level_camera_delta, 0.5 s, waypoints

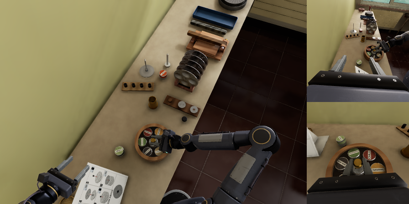R -69 1059 280, -79 57 21, 25 0 97, 27. L -347 796 120, 37 55 75, 90 -1 -44, 71. Base. Camera 1138, -6 90 43, 100 6 0

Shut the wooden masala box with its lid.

R499500500500500500520 L500500500500500500500 B500500500
